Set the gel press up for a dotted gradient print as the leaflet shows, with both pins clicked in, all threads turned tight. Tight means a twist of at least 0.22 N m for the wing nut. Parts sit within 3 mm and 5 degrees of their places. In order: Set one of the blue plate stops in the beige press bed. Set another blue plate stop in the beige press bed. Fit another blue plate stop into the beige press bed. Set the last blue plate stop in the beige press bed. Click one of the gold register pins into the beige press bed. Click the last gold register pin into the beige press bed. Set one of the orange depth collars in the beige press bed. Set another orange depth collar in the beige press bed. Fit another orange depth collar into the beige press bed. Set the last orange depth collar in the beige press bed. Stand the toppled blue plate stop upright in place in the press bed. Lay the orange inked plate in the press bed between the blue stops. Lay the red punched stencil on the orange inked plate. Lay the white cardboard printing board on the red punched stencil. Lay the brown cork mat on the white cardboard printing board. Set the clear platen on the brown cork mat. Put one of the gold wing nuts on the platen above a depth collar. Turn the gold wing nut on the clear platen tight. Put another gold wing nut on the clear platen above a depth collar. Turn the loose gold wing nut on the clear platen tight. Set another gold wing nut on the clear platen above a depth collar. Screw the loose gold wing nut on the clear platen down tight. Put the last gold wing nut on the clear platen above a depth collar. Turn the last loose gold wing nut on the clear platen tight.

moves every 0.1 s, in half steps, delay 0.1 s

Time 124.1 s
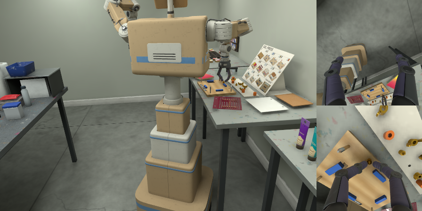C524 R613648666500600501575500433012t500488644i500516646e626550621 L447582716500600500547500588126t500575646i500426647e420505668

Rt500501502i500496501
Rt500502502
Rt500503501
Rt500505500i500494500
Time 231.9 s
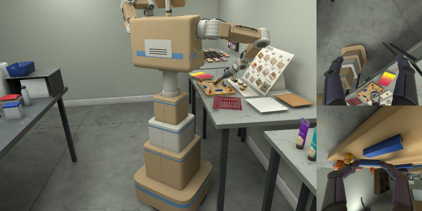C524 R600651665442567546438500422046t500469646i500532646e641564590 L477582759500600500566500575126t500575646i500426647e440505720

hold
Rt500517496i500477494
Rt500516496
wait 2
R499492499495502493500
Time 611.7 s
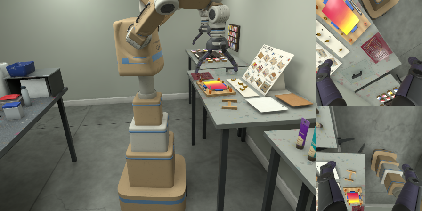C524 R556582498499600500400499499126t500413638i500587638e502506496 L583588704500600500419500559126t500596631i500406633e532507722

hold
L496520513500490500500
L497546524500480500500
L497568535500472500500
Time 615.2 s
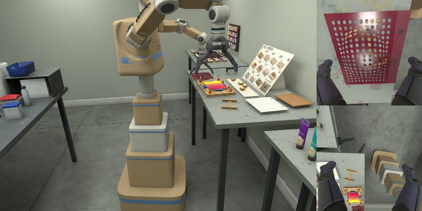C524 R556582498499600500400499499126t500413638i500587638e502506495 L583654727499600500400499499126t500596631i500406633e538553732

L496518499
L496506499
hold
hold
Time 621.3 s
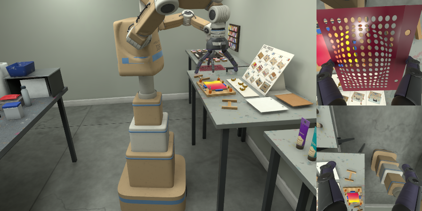C524 R555582498499600500400499499126t500413638i500587638e502506495 L592631686500600500505500600126t500589636i500412637e550536711

L493498466500540500500
L492496465500538500500
L490498466500538500500t500473511i500548512
L489498468499540499500
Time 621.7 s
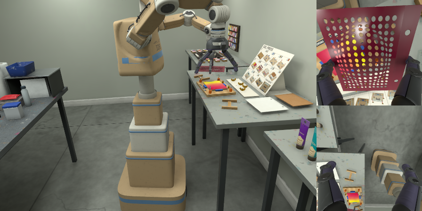C524 R556582498499600500400499499126t500413638i500587638e502506495 L592631679500600500533500594126t500589636i500412637e551536707

L487498467499540499500
L487498467500538500500
L487498467500540500500
L487498467500540500500
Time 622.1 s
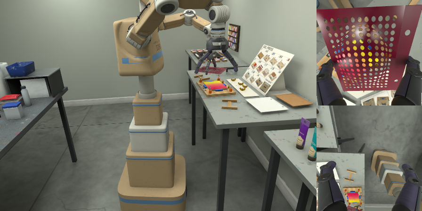C524 R555582498499600500400499499126t500413638i500587638e502506495 L590631672500600500558500582126t500589636i500413637e552535703

L485498467500540500500
L485498467500540500500
L486498468499538499500
L486498465499540499500
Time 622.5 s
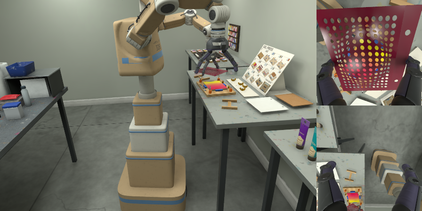C524 R555582498499600500400499499126t500413638i500587638e502506495 L587632665500600500579500562126t500589636i500413637e553534699

L486498468500538500500
L487500467500540500500
L486502468499540501500e505510472
L486510468499540501500
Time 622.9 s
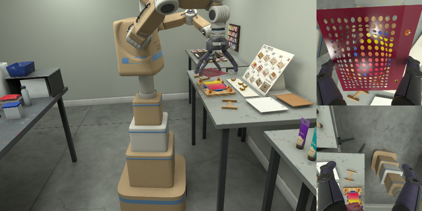C524 R555582498499600500400499499126t500413638i500587638e502506495 L585632657500600500593500537126t500589636i500413637e554533693

L487522469497538503500
L491538475499530504500
L492550485497520506500
L495550493497510506500
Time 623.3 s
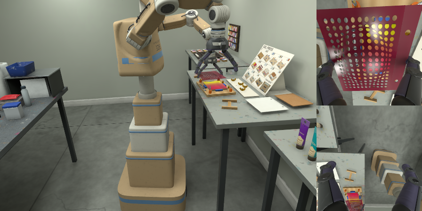C524 R555582498499600500400499499126t500413638i500587638e502506496 L583637651498600499599502512126t500589636i500413637e555537688

L497538500497502506500e501544487
L497520503e503532494
hold
L497498503
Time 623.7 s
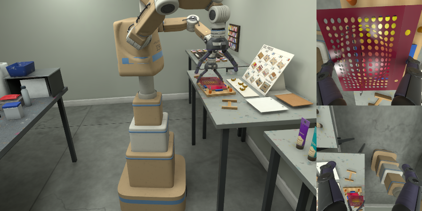C524 R556582498499600500400499499126t500413638i500587638e502506495 L583645650493600498599507507126t500589636i500413637e556545685

hold
hold
hold
hold
L497498506
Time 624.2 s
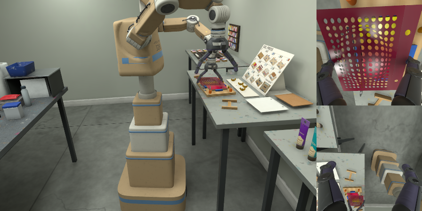C524 R555582498499600500400499499126t500413638i500587638e502506495 L583645650494600498600507507126t500589636i500413637e556545685

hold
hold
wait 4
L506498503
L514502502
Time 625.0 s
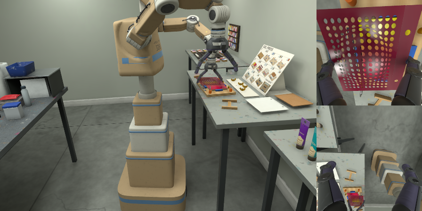C524 R555582498499600500400499499126t500413638i500587638e502506495 L583646650494600498600507507126t500589636i500413637e556545686

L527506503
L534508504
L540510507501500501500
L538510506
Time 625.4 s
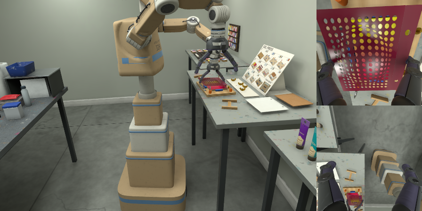C524 R555582498499600500400499499126t500413638i500587638e502506495 L588647650493600498599507507126t500589636i500413637e556547682

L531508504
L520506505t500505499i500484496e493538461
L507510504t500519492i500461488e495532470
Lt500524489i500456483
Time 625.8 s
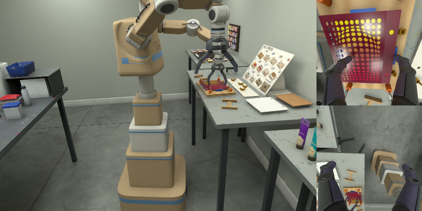C524 R555582498500600500400500499126t500413638i500587638e502506495 L596648651493600499599507508106t500569645i500446648e554552673

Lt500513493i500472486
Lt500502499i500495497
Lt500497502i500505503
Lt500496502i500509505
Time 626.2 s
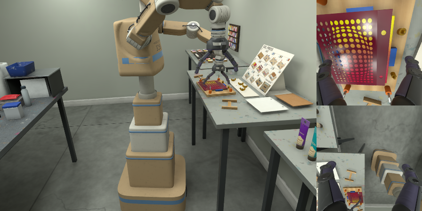C524 R556582498499600500400499499126t500413638i500587638e502506495 L596650651493600499599507507126t500592636i500404633e554554672

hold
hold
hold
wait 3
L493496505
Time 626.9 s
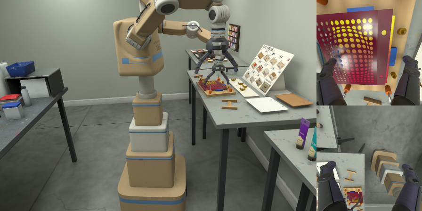C524 R555582498499600500400499499126t500413638i500587638e502506495 L596649651493600499599507507126t500588638i500412638e554554672

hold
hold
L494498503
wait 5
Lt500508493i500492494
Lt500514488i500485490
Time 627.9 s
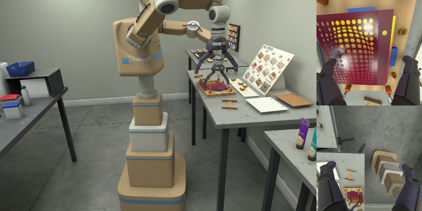C524 R555582498499600500400499499126t500413638i500587638e502506495 L596649651493600499599507507126t500588638i500412638e554554673

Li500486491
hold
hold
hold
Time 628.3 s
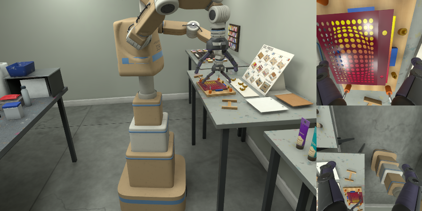C524 R555582498499600500400499499126t500413638i500587638e502506495 L596649651493600499599507507126t500601627i500397628e554554673

L492498503
L480498504500500497500
L473496502500500494500
L469494501501500493500
L470496500501500493500
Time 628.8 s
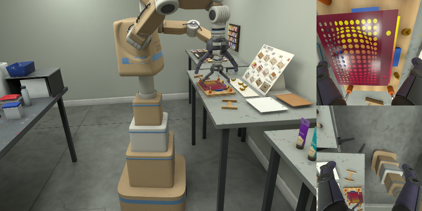C524 R556582498499600500400499499126t500413638i500587638e502506495 L593650651495600499600505507126t500601627i500397628e555552678

L472500498501500493500
L479502499
L486508501500500497500
L492510503
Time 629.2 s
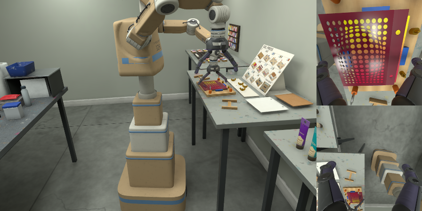C524 R555582498499600500400499499126t500413638i500587638e502506495 L588650650499600500600501507126t500601627i500397628e556550683

L494508503
hold
hold
hold
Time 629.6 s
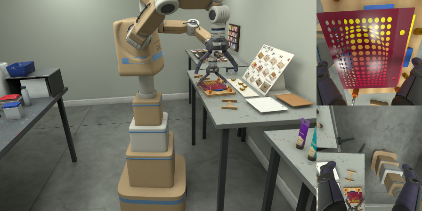C524 R555582498499600500400499499126t500413638i500587638e502506496 L588652650500600500600500507126t500601627i500397628e555551684

hold
hold
L500496503
L501496501
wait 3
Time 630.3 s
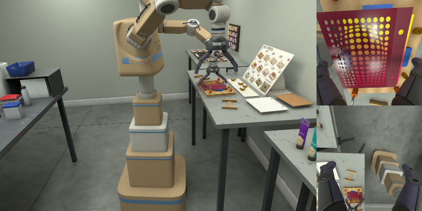C524 R555582498499600500400499499126t500413638i500587638e502506495 L588652650500600500600500507126t500601627i500397628e555551683

hold
L497498503
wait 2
L500498503
L503500503
L506502503500498500500
L506502503
L506502503
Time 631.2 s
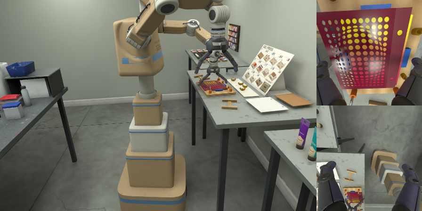C524 R555582498499600500400499499126t500413638i500587638e502506495 L589652650500600500600500508126t500601627i500397628e555552683

L504502504
L504500504
L503500503
L503500503
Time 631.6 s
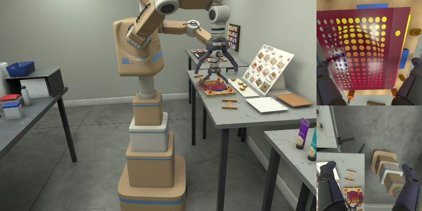C524 R555582498499600500400499499126t500413638i500587638e502506495 L591653651500600500600500508126t500601627i500397628e555553681

L503500503
L504500504
L504498504
L503498503
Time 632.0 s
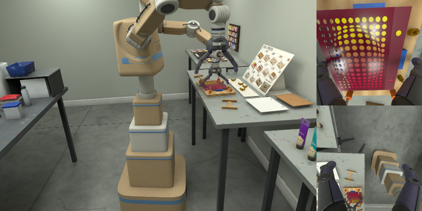C524 R555582498499600500400499499126t500413638i500587638e502506495 L592653651500600500600500508126t500601627i500397628e555554680

L503498503i500501501
L503498503
hold
hold
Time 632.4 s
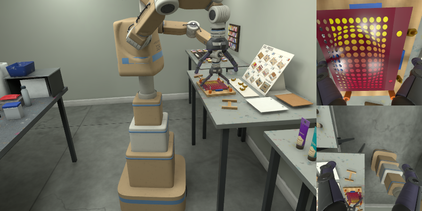C524 R555582498499600500400499499126t500413638i500587638e502506495 L593653651500600500600500508126t500601627i500397628e555554679

Li500501500
hold
hold
hold
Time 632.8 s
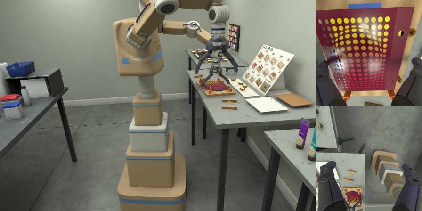C524 R555582498499600500400499499126t500413638i500587638e502506495 L594653651500600500600500508126t500601627i500400630e555554679

hold
hold
Li500497498
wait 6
L497494503
L497490503
L499486501
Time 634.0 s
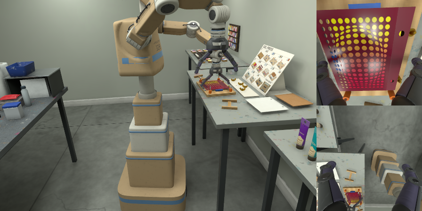C524 R555582498499600500400499499126t500413638i500587638e502506495 L594653651500600500600500508126t500601627i500397628e555554679

L503488503
L506492503500502500500
L506494503
L504498504
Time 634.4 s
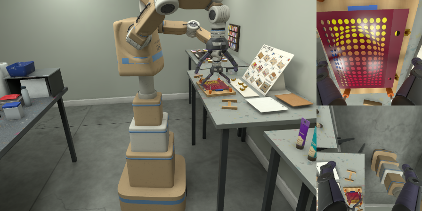C524 R555582498499600500400499499126t500413638i500587638e502506495 L595651651500600500600500508126t500601627i500397628e555553678

hold
L497500503
L497500503
L497502503
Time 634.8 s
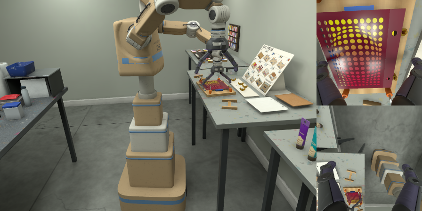C524 R555582498499600500400499499126t500413638i500587638e502506495 L596652651500600500600500507126t500601627i500397628e555554677

L496502502
L496502502
hold
Li500501501
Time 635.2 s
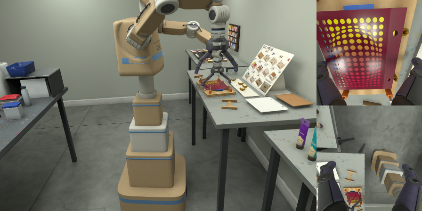C524 R555582498499600500400499499126t500413638i500587638e502506495 L596653651500600500600500508126t500601627i500397628e555555676

hold
hold
Li500502502
Li500503502
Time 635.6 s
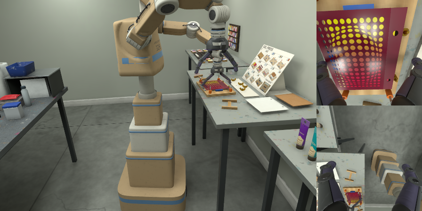C524 R555582498499600500400499499126t500413638i500587638e502506495 L596653651499600500600501507126t500601627i500396627e555555676

hold
hold
hold
hold
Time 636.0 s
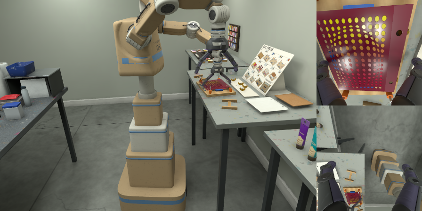C524 R555582498499600500400499499126t500413638i500587638e502506496 L596653651499600500600501507126t500601627i500399629e555555676

hold
Li500499500
Li500499499
hold
hold
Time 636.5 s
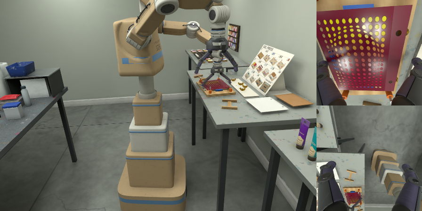C524 R555582498499600500400499499126t500413638i500587638e502506496 L596653651500600500600500507126t500601627i500398629e555555676

hold
L500498503i500499499
L503498503
L503498503i500498499
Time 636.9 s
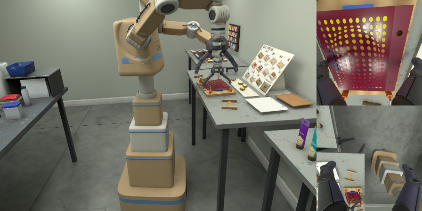C524 R555582498499600500400499499126t500413638i500587638e502506496 L596653651500600500600500508126t500601627i500399629e555555676

L502498504
L502498504i500499499
L500496503
L500496503i500501501
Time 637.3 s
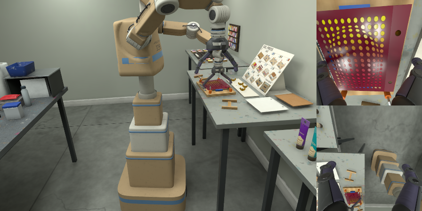C524 R555582498499600500400499499126t500413638i500587638e502506496 L598653651500600500600500507126t500601627i500397628e554555675

hold
hold
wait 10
L499496504
L502496504
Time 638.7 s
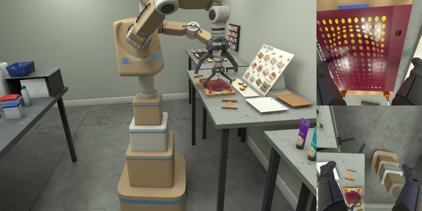C524 R555582498499600500400499499126t500413638i500587638e502506495 L598653651500600500600500507126t500601627i500397628e554556674

L502498504
L500498503
L500498503
hold
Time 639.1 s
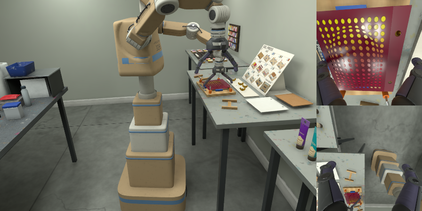C524 R555582498499600500400499499126t500413638i500587638e502506495 L599653651500600500600500507126t500601627i500397628e554556673

L500498503i500501500
hold
hold
hold
